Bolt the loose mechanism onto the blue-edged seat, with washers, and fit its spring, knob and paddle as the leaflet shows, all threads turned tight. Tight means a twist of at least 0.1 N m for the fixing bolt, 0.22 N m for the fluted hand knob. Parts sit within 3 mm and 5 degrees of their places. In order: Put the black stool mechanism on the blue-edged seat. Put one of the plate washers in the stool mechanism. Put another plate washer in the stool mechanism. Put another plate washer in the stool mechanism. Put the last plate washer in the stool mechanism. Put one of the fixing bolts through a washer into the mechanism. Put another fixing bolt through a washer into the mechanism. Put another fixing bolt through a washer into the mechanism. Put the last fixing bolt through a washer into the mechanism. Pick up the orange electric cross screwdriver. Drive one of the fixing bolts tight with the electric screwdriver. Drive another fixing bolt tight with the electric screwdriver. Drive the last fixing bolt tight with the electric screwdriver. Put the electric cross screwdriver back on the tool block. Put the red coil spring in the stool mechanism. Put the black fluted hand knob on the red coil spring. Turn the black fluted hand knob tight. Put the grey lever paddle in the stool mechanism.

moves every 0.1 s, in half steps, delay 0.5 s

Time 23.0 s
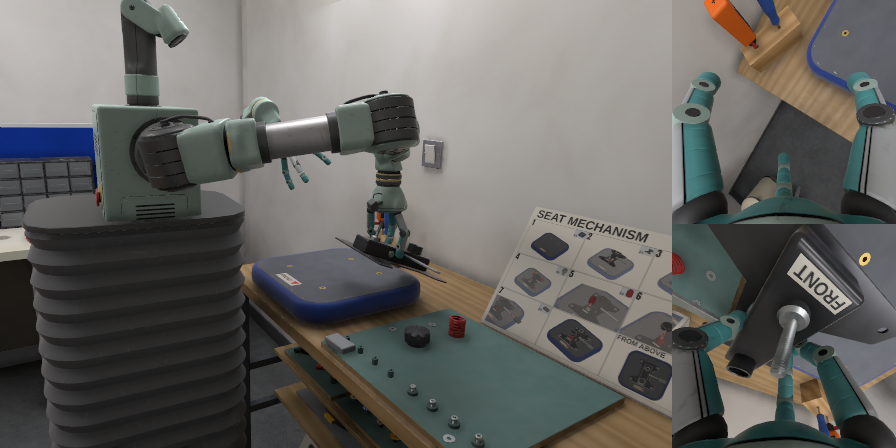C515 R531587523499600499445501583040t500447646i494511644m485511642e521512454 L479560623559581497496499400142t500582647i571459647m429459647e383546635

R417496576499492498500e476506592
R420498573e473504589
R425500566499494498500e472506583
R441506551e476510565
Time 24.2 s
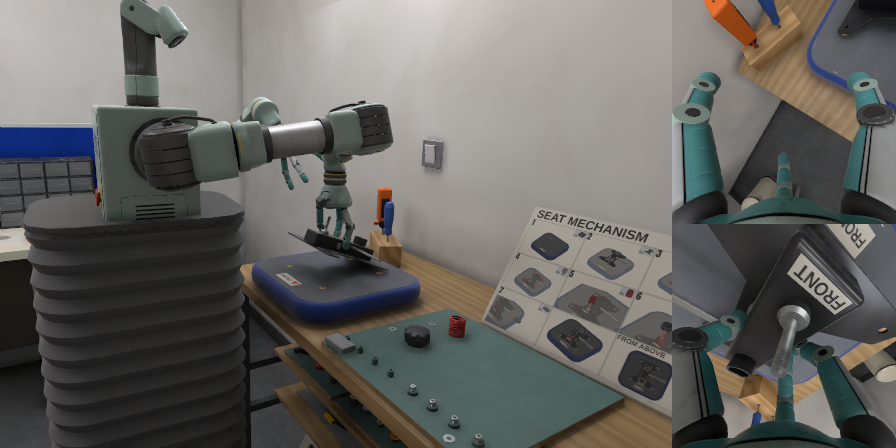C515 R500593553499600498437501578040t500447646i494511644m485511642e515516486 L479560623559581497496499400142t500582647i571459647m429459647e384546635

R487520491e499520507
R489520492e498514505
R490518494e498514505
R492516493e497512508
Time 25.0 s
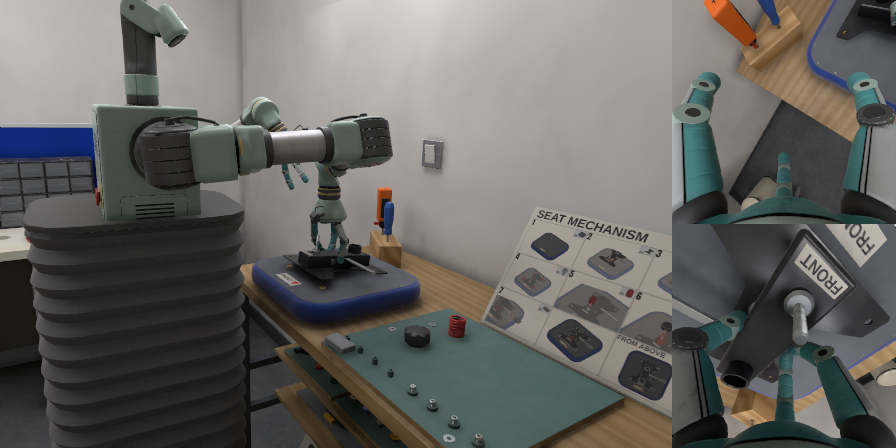C515 R497602551500600498437501578040t500447646i495512644m485511642e515522487 L479560623559581497496499400142t500582647i571459647m429459647e383546635

hold
hold
hold
R498490496
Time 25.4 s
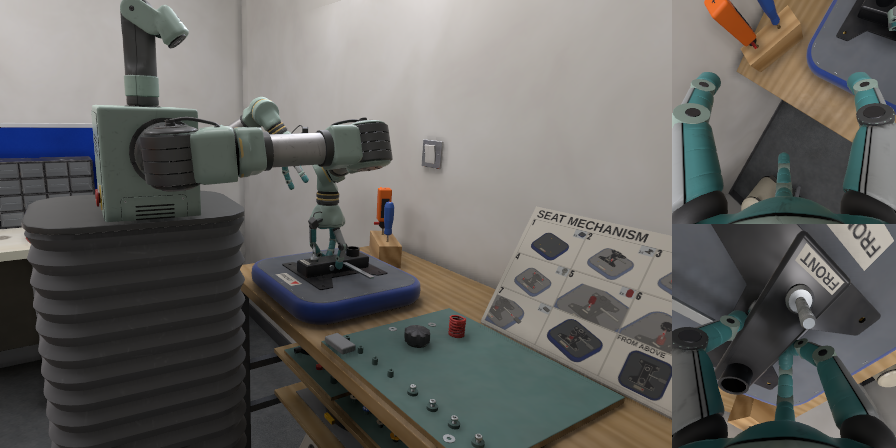C515 R496605551500600498437501578040t500447646i495512644m485511642e515524487 L479560623559581497496499400142t500582647i571459647m429459647e384546635

R498488496
hold
R497488495498502501500
R497490495
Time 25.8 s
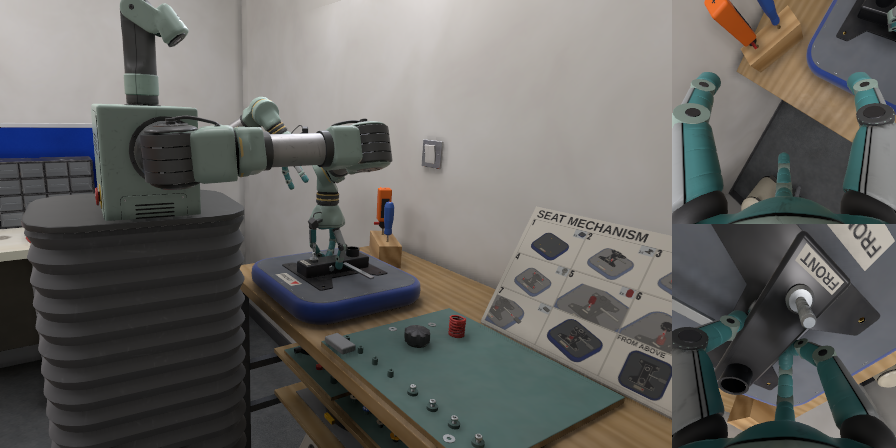C515 R496605551500600498437501578040t500447646i495511644m485511642e515525487 L479560623559581497496499400142t500582647i571459647m429459647e383546635

R496492495
R497494495
hold
R498494496
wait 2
R498500496500500500500t500523497i483482483m514490492
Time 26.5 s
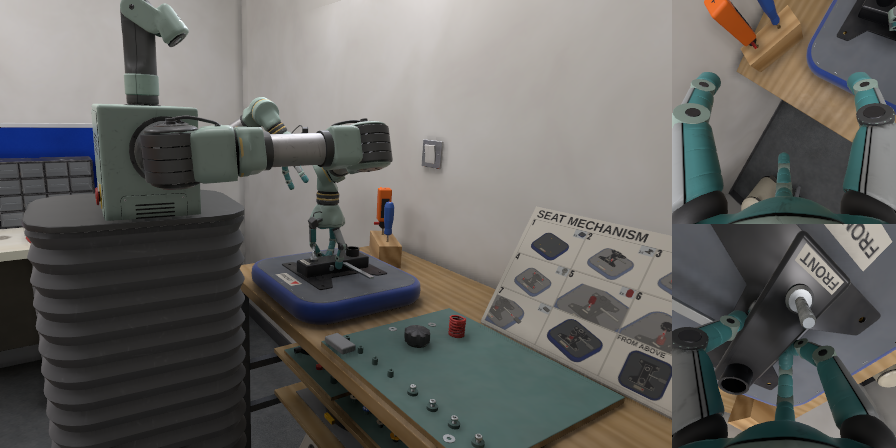C515 R496605551499600498438501578040t500447646i495512644m485511642e515525487 L479560623559581497496499400142t500582647i571459647m429459647e383546635

Rt500501500i499500500m501500500
Rt500499500i501501500m499501500
Rt500497500i502501500m498501500
Rt500497500i503501499m498501500
Rt500493500i512503500m489506502
Rt500485500i532510500m477512504
Rt500485501i548518499m472514504
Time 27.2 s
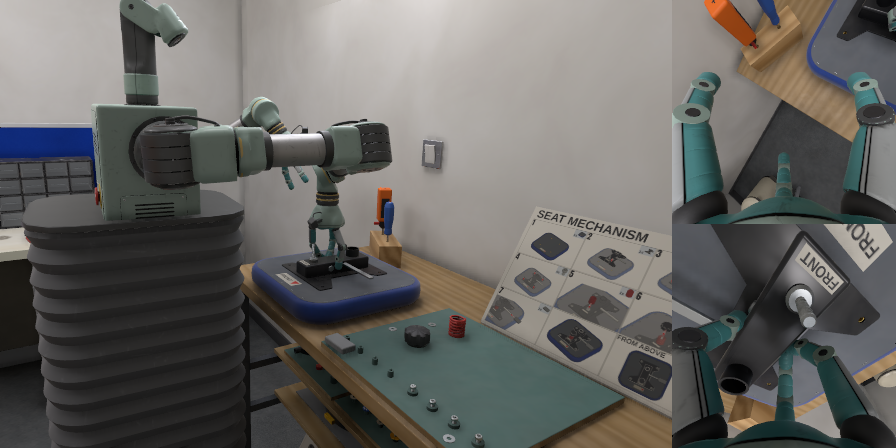C515 R496605551500600498438501578042t500446646i495512644m485512642e515525487 L479560623559581497496499400142t500582647i571459647m429459647e383546635

Rt500490500i547515500m478511502
Rt500499500i529508500m487506500
Rt500504500i512502501m494503500
Rt500506500i502499501
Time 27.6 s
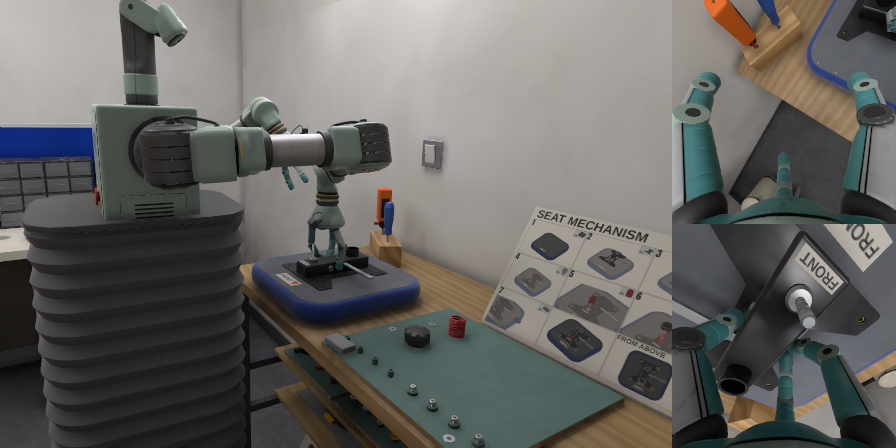C515 R496605551499600498438501578048t500442646i499515644m481514643e515525487 L479560623559581497496499400142t500582647i571459647m429459647e384546635

Rt500507500m498500500
Rt500507500m499500500
Rt500507500
Rt500507500
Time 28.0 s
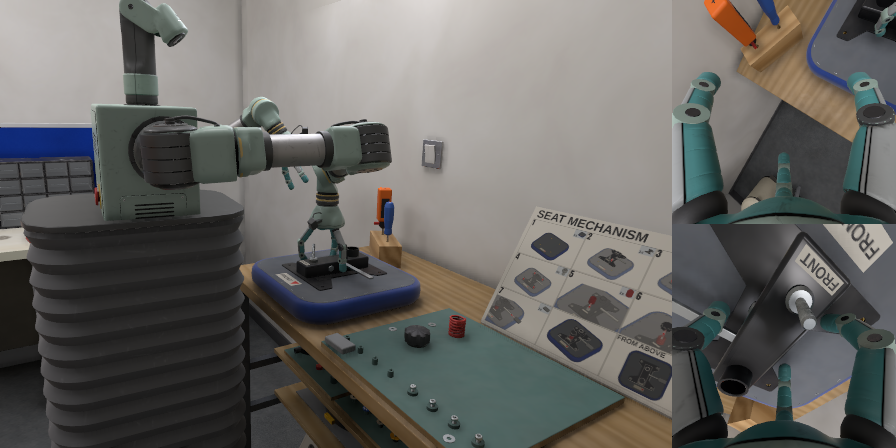C515 R496605551499600498438501578105t500428647i547529645m454527647e515525487 L479560623559581497496499400142t500582647i571459647m429459647e384546635

hold
Rt500503500
hold
hold
